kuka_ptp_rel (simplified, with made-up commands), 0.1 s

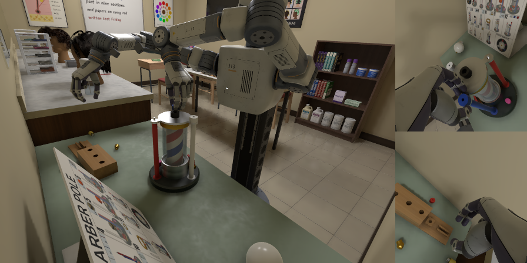R joints 121 63 -117 93 85 -57 32, 621 -381 222, 0 0 -100, 100 0 0, 34, tips 15 22 124, 24 71 125, 6 71 125, -10 40 66, -21 39 60. L joints 121 -5 -106 84 106 -110 150, 481 -37 249, 0 0 -100, -32 -95 0, 29, tips 15 -25 124, 24 -68 125, 6 -68 125, -10 -40 66, -21 -39 60. Torso joints 574. Base. Camera 932 446 470, -69 -58 -44, -66 75 5

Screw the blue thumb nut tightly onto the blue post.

R: PTP_REL {A1 -0.08, A2 -0.10, A3 0.00, A4 -0.16, A5 0.07, A6 0.04, A7 -0.07}
L: PTP_REL {A1 -0.01, A2 -0.29, A3 -0.18, A4 -0.35, A5 -0.03, A6 -0.27, A7 0.05}
L: GRIP(28.9)
